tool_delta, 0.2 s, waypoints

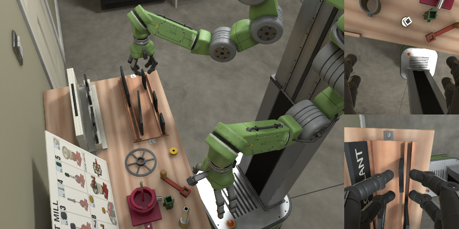R -95 1035 999, 0 100 0, 95 0 32, 22, tips 18 -19 147, 18 19 147, -18 19 147, -18 -19 147. L 137 924 424, 0 100 0, -43 0 90, 126, tips 18 74 147, 18 -74 147, -18 -74 147, -18 74 147. Base. Camera 2009, 2 80 60, 100 -2 0

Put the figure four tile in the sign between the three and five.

R499500516500500500490t500505500i500495500m500494500r500506500 L500501500500500500500 B500500500
